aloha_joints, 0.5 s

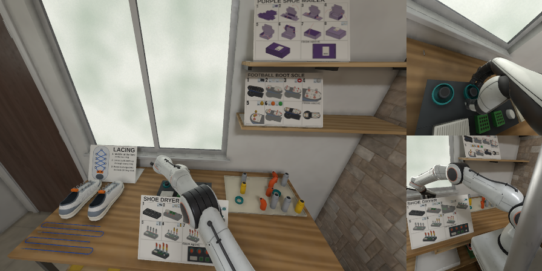R joints -36 65 47 -58 67 66, 782 392 86, 1 1 -100, 88 -48 0, 48, tips 22 31 177, 34 99 178, 8 101 178, -14 61 79, -31 60 72. Torso joints 538. Base. Camera 34 166 853, 88 7 -46, 8 -100 0
[-0.631, 1.132, 0.814, -1.016, 1.172, 1.147, 0.35, 0.022, 0.031, 0.177, 0.034, 0.099, 0.178, 0.008, 0.101, 0.178, -0.014, 0.061, 0.079, -0.031, 0.060, 0.072, 0.538, 0.000, 0.000, 0.000]

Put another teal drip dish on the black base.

[-0.631, 1.139, 0.815, -1.017, 1.164, 1.156, 0.39, 0.022, 0.028, 0.177, 0.034, 0.102, 0.178, 0.008, 0.104, 0.178, -0.014, 0.062, 0.079, -0.031, 0.060, 0.072, 0.538, 0.000, 0.000, 0.000]
